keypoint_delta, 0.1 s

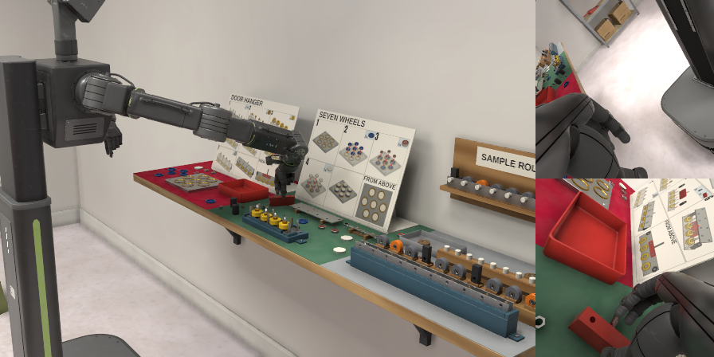R 48 599 2004, 0 100 0, -22 0 97, 32, tips 13 17 105, 20 61 105, 5 62 105, -8 34 56, -18 33 51. L -587 562 2384, 0 100 0, -47 0 88, 18, tips 13 -18 104, 13 -61 106, 6 -37 62, -8 -34 55, -18 -33 50. Base. Camera 640, 0 27 96, 100 -1 0

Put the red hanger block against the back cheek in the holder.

R499510500500499508504500491t500505500i500495500m500495500r500499500l500500500 L500500500502500496498500504t500500500i500500500m500500500r500500499l500500500 B500500500
